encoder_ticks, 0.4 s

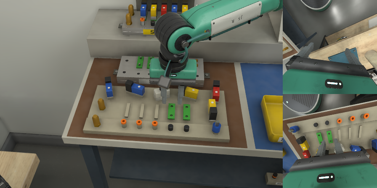R joints 83 44 -93 109 -97 84 -60, 544 -186 56, -1 0 -100, 82 58 0, 30. L joints 70 58 -51 117 -90 114 -125, 497 316 220, 0 0 -100, 0 100 0, 110. Torso joints 679. Base. Camera 226 255 636, 49 -50 -72, -75 -66 -5
2996,2548,984,3284,944,3000,1364,30,2843,2711,1468,3381,1027,3344,630,110,679,0,0,2048

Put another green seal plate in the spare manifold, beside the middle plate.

2963,2543,969,3272,906,2969,1369,30,2843,2711,1468,3381,1027,3343,630,110,679,0,0,2048
